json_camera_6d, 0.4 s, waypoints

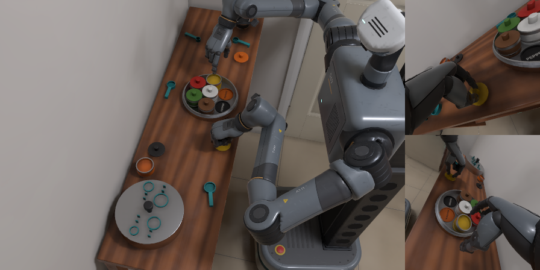R 60 -267 1513, -2 55 84, -58 67 -46, 50, tips 17 1 123, 28 91 125, 6 44 74, -13 40 66. L 67 22 1410, -1 57 82, 100 2 -1, 1, tips 15 -33 123, 24 -58 124, 6 -44 71, -13 -40 63. Base. Camera 1209, 0 -56 -83
{"right": {"position": [0.060, -0.267, 1.513], "rotation": [0.813, 0.494, -0.308, -0.582, 0.674, -0.456], "gripper": 0.050, "thumb": [0.017, 0.001, 0.123], "index": [0.028, 0.091, 0.125], "middle": [0.006, 0.044, 0.074], "ring": [-0.013, 0.040, 0.066]}, "left": {"position": [0.067, 0.022, 1.410], "rotation": [0.025, -0.825, 0.565, 1.000, 0.024, -0.008], "gripper": 0.001, "thumb": [0.015, -0.033, 0.123], "index": [0.024, -0.058, 0.124], "middle": [0.006, -0.044, 0.071], "ring": [-0.013, -0.040, 0.063]}, "base": [0.000, 0.000, 0.000]}

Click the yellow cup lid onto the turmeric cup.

{"right": {"position": [0.092, -0.332, 1.565], "rotation": [0.470, 0.743, -0.476, -0.883, 0.392, -0.260], "gripper": 0.050, "thumb": [0.017, 0.001, 0.123], "index": [0.028, 0.092, 0.125], "middle": [0.006, 0.044, 0.074], "ring": [-0.013, 0.041, 0.066]}, "left": {"position": [0.063, -0.028, 1.385], "rotation": [0.197, -0.809, 0.554, 0.980, 0.167, -0.104], "gripper": 0.000, "thumb": [0.019, -0.048, 0.119], "index": [0.024, -0.044, 0.119], "middle": [0.006, -0.044, 0.067], "ring": [-0.013, -0.041, 0.058]}, "base": [0.000, 0.000, 0.000]}
